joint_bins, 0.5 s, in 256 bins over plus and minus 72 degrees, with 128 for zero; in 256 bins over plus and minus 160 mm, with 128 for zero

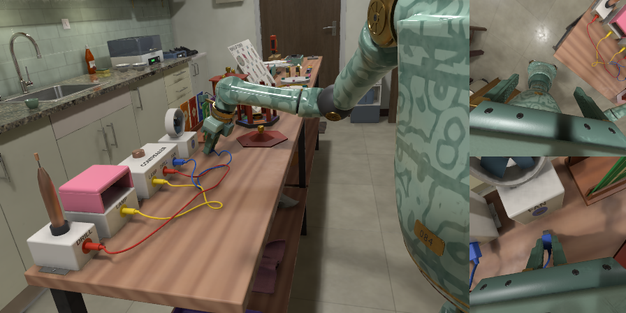R joints 5 46 27 81 62 -88 37, 410 -674 23, 38 -28 -88, -59 -81 1, 16. L joints 138 7 -97 77 -90 121 -152, 412 -6 437, 0 0 -100, 0 -100 0, 110. Torso joints 349. Base. Camera 445 366 406, -10 -92 -37, -99 14 -9

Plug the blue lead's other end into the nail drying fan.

129 141 137 124 152 117 109 17 128 128 128 128 128 128 128 255 128 128 128 128
